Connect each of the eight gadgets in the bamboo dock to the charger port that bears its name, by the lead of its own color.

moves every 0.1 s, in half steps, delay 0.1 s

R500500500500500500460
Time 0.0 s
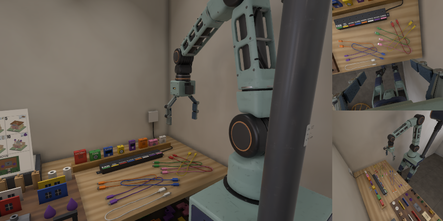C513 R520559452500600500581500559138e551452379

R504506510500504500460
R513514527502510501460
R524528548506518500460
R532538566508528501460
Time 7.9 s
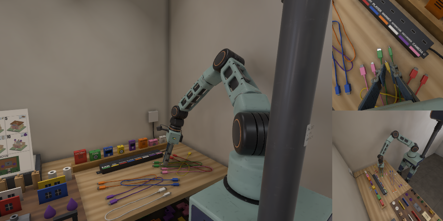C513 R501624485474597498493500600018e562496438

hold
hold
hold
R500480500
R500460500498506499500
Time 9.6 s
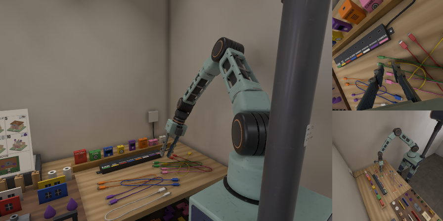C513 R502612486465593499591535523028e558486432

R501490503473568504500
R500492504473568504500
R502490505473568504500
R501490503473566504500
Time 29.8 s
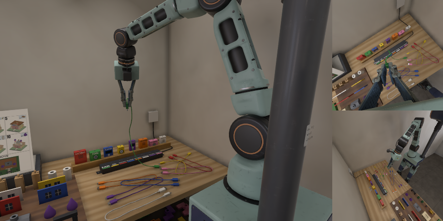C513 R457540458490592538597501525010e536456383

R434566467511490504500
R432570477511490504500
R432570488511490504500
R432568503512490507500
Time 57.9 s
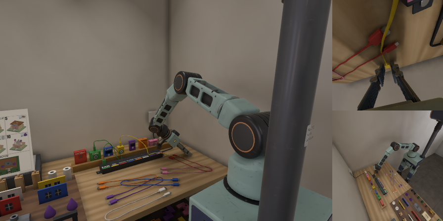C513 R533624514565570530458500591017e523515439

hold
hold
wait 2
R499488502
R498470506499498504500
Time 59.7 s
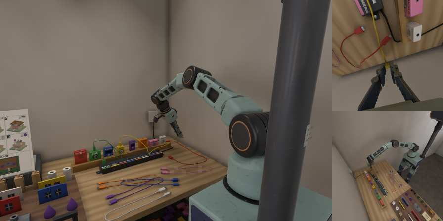C513 R523601530544586524452501588016e532511441

hold
hold
hold
hold
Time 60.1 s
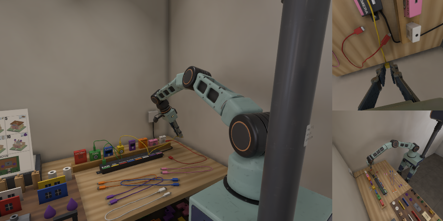C513 R523601531544586524452500587016e532511441

hold
R507518488505500493500
R517538474508500486500
R522560461511502478500e479500494
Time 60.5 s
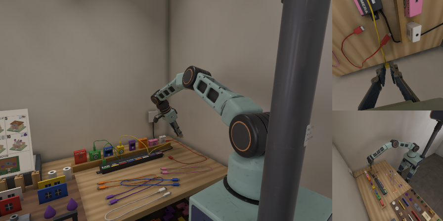C513 R524603529547584526452500588016e531510440

R523572460515502474500
R517570468513500477500
R512558477509500482500
R510542487504502491500
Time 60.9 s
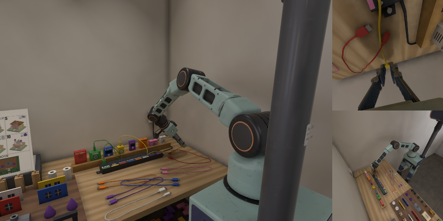C513 R527616522559574533452500588016e525513439

R506532491
R502520494
R501512496500500500512
hold
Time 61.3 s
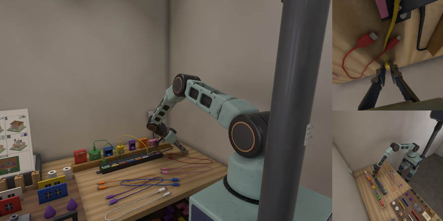C513 R529623520562571533453500588016e522518439

R500502500
hold
hold
hold
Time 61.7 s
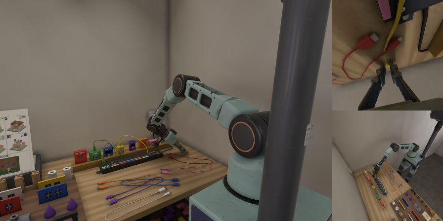C513 R529624520563571533453500588016e522518440

hold
hold
hold
hold
R500480500501502503500
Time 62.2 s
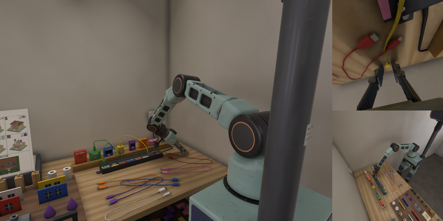C513 R529624520563571533453500588028e522518440

R497458501500506506500
R495442502500520522500
R488440502499536536492
R474448500499546545500
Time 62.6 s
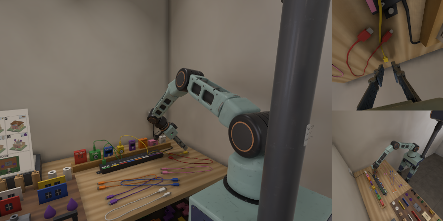C513 R528615520558577528462495592028e525513439

R455462499500552549500
R443480497499552551500
R439494495499552551500
R442510494501554552500
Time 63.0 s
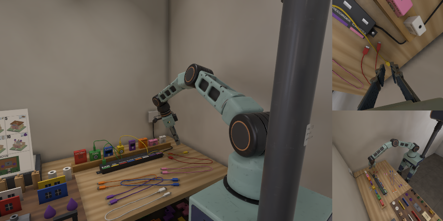C513 R516608519529595508508489599020e536510442

R448524494501552552500e558500512
R465538495501546546500e564502513
R482548497500538539500e558508512
R493554497499522523500
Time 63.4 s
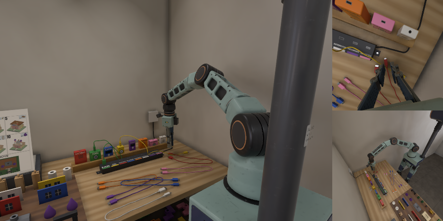C513 R508615518498600504543497590020e547510444

R498552499500508511500
R498538499500502504500
R500524500
hold
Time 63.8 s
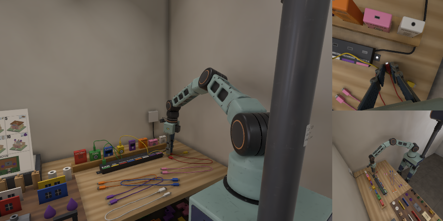C513 R508623518492600504547500588020e549514446

hold
hold
hold
R500502500500500500480
hold
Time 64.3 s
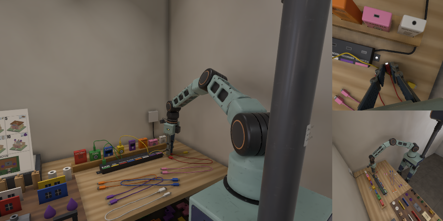C513 R508624518492600504547500588020e549514446

hold
R502500501
hold
hold
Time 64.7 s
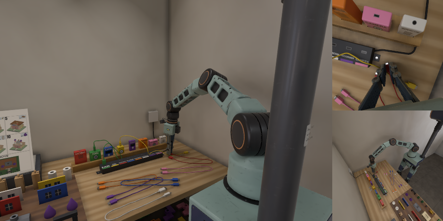C513 R508624518492600504547500588012e549514446

hold
hold
R503480497500498500500
R509460493500496500500
R527454481500488500500
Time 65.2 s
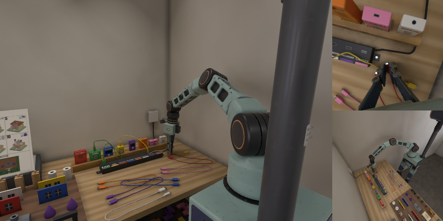C513 R508621518492600504546500589012e550511445

R548466467500480500500
R561486460500476500500
R563504456498476499500
R551522464498478499500
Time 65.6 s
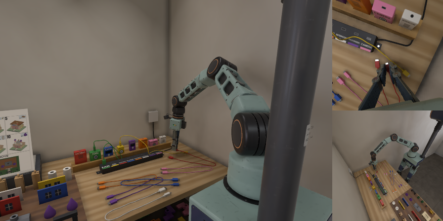C513 R517615512492600504535499594012e558502442

R536530475498484499500
R520530487498490499500
R509526493
R503520499500498500500
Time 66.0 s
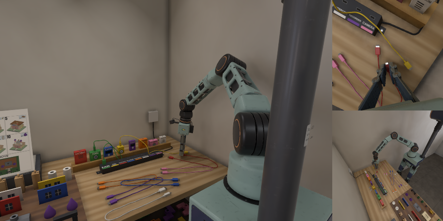C513 R526621506492600502522500597012e565502441

R500514500500498500510
R502506501500500500509
hold
hold
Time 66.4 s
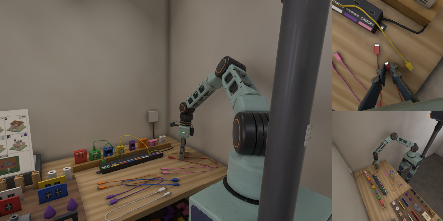C513 R526624506492600502522500598019e565503442

hold
hold
R500482500
R499466502501498498500
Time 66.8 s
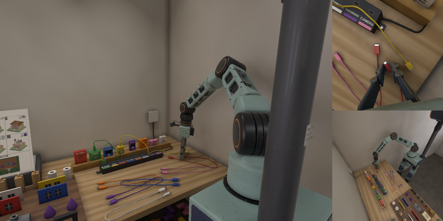C513 R526623506492600502522500598021e565502441

R495456507501490487500
R493456512499480476507
R487456521501472466500e432502503
R487460527502468458500e421516505
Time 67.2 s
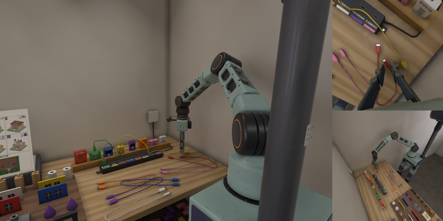C513 R525614508503600502512498599026e560499440

R487468532501466455500e409530507
R487474533500468457500e412538506
R487478532500472461500
R491484527501478470500
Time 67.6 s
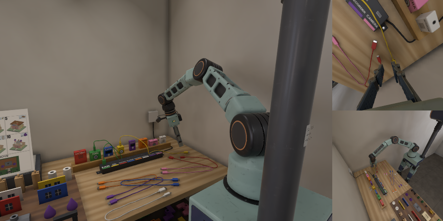C513 R522606515536593507484499599028e539507441

R494490519502484479500
R497494512501490486500
R499496508501494492500
hold
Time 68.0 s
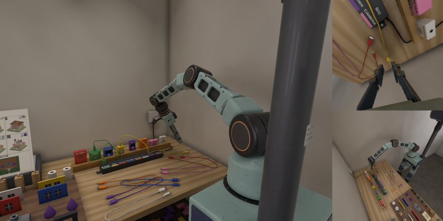C513 R521605518546588511476501597028e532511441

R501500503
R499500502
hold
hold
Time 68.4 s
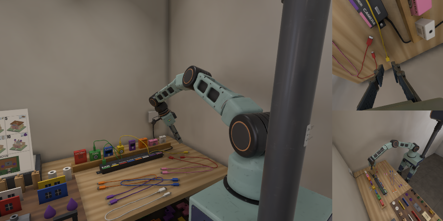C513 R521605519546588511476500597028e532511441

R509514504503500493500
R520530508505502483500
R524544510506504474500
R522550509505506472500
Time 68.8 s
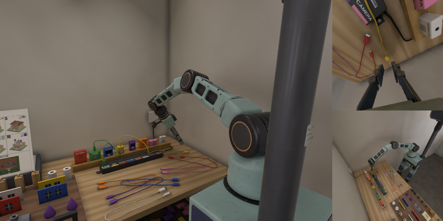C513 R525610520555582513477500597028e528518442

R519550507507506473500
R515548506506504474500
R511542504504502484500
R510536502502500494500
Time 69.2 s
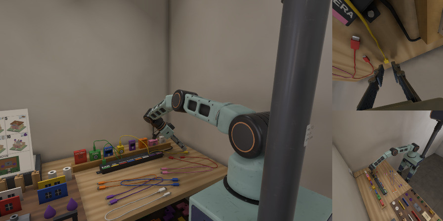C513 R528621522569571513481501598028e520538442

R507524503
R502518501
hold
R498504499500500500500
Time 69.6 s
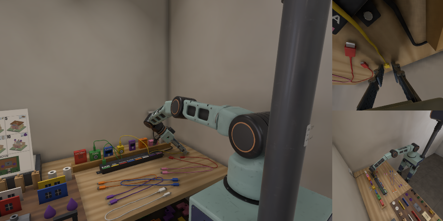C513 R529624522570571514481500598028e520541442

R498504499500500500472
hold
hold
hold
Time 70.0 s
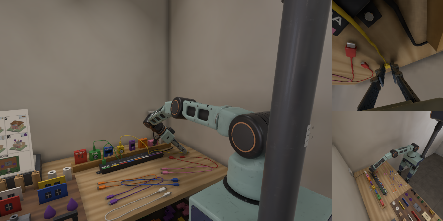C513 R529624522570570514481500598017e520541441

hold
hold
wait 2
R488486497500504506500
R474466494501512513500
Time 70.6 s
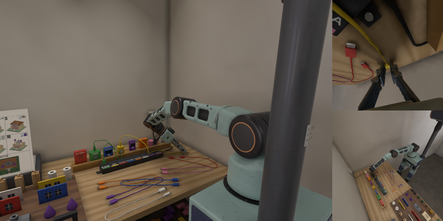C513 R529624522570571513481500598016e520540441

R453448483503522520500
R431444473501528530500
R411444464501534539500
R400446458503538546500
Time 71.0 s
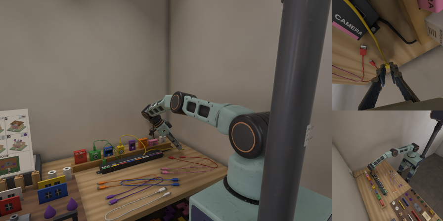C513 R517613518557582504498497600016e520532441

R392450452504538549500
R387456448507536552500e546394497
R388462447511534554500
R387464442513532555500
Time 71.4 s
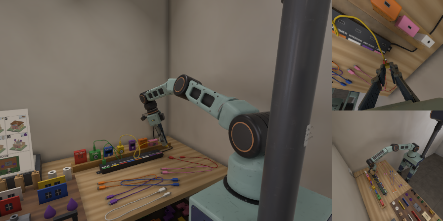C513 R493604507524597498526496596016e528510440

R388470440518530552500
R386474439521530549500
R389478438525530546500
R387484438529532546500
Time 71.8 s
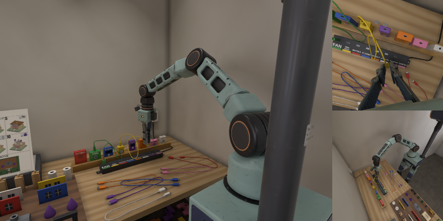C513 R470597495488599511549496587016e535489431

R393492444529532540500
R403496452528530533500
R416504462524526527500e404472416
R435512474520520521500
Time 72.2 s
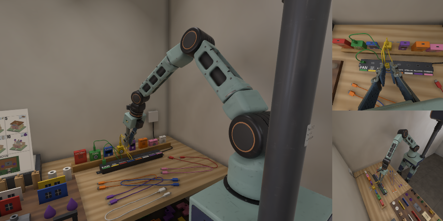C513 R447596484468587536569495573016e520478414

R449522482515518517500
R454522486514518514500
R458526487514520514500
R469540486516520515500
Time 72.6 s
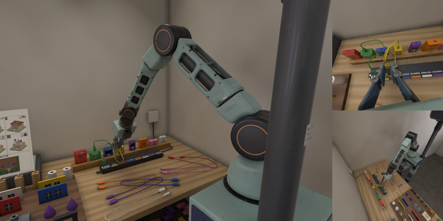C513 R438600480464580548577497563016e503481400

R484550485514518512500
R496538488512512509500
R504522491
R507514494
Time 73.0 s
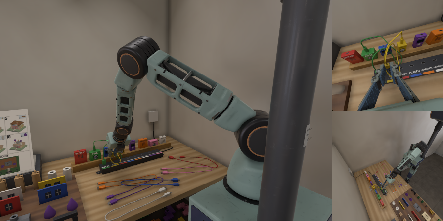C513 R433608477463571560585499553016e481496378

hold
R503504499
hold
hold
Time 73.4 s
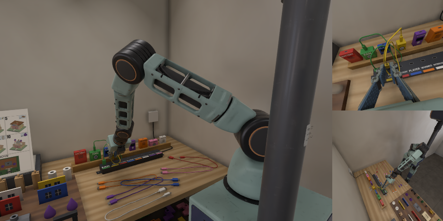C513 R434610476463571560585499553016e481496377

hold
hold
R500508500
R500514500
R500518500
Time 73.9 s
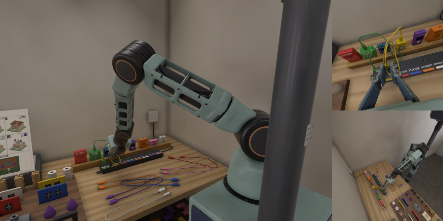C513 R434611476463571560585499553016e480497377

R500514500
R500508500
hold
hold
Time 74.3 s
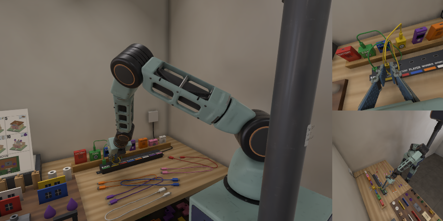C513 R434613476463571560585499553016e479499377

R500512500
R501522498
R501532496
R502542494499500497500
R504540495
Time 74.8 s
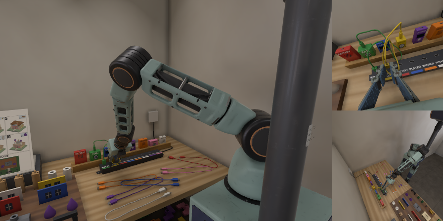C513 R434614476462569561585500553016e477502375

R503534497
hold
hold
R501514498
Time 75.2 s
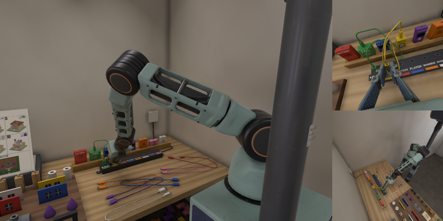C513 R434615476462568562585499553016e476503375

R499498502
R499494504
R499494502
hold
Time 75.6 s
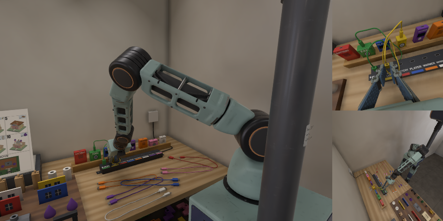C513 R434615476464571560585499553016e479500378

hold
R500498500
R500500500502500501512
hold
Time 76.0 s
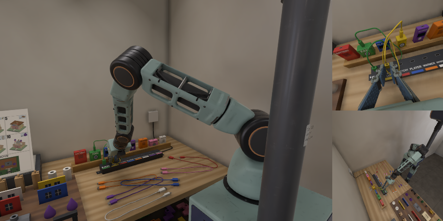C513 R434615476463571560585499553017e479500378

hold
hold
hold
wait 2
R507486488
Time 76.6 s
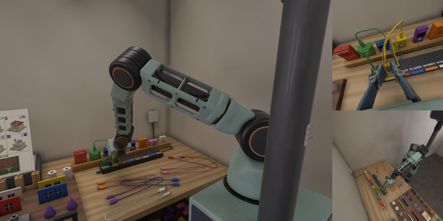C513 R434615476463571560585499553028e478501377

R517468474497504501500
R526454467493522506500
R536452469487542512500
R548454478481556516500
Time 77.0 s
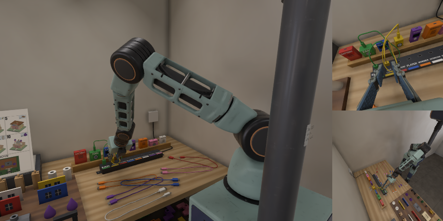C513 R438608471468572562590503544028e482491370

R559460493476562516500
R565466509471566519500
R567472520468566520500
R571476526468564520500
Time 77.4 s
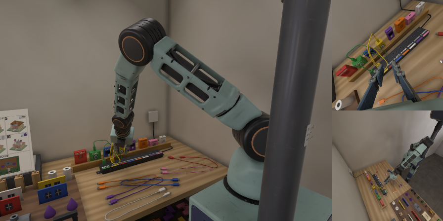C513 R451599470486580558598520497028e491481374

R572480529468562522500
R574482532467562523500e562468577
R577486533468560526500e566472576
R581488535468560530500e568478572
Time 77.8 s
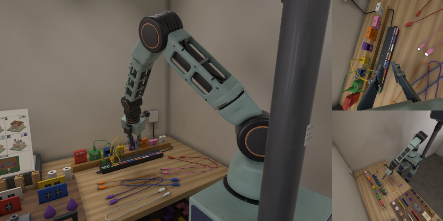C513 R465595476495589544584528453028e500476385

R579492534470558533500
R581494535471558534500
R584498533473558535500
R585500530477558536500
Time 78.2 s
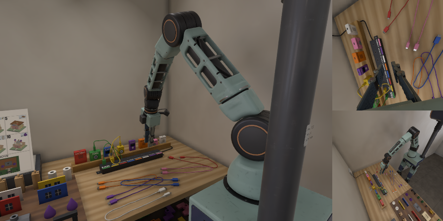C513 R484593484487596525541528413028e518471403

R585504530481560538500
R585508530483562536500
R585512530485564533500
R581518528486564531500
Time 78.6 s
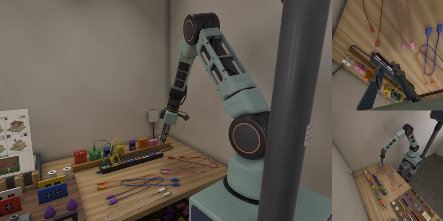C513 R502595490471593521491519402028e534470412

R576524526486564529500
R562530523488556523500
R543532517491544516500
R523530512494530510500
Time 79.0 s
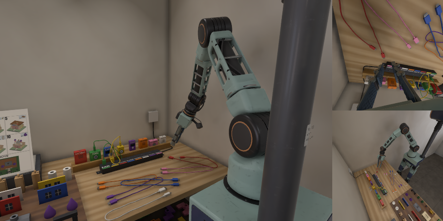C513 R516599495464589526451506413028e542472417

R511524504496518505500
R504516501
R499508502500502500500
hold
